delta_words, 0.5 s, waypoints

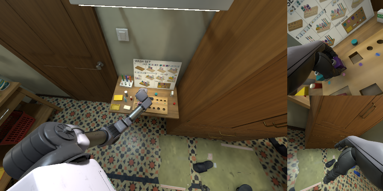R 310 772 -224, 0 100 0, 71 0 70, 96, tips 15 -12 123, 26 105 124, 5 106 125, -16 106 122, -40 102 103. L 12 787 444, 0 100 0, -13 0 -99, 31, tips 15 -23 124, 23 -70 125, 5 -69 125, -11 -40 63, -27 -38 57. Base. Head 45 60. Camera 856, 0 87 50, 100 0 0

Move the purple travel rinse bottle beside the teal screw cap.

R right 0t500500500i500500500r500500500 L right 26 up 41 near 3 tipaway 0 close 15t501485496i499508498m500509497r500500495l500500497 B500500500
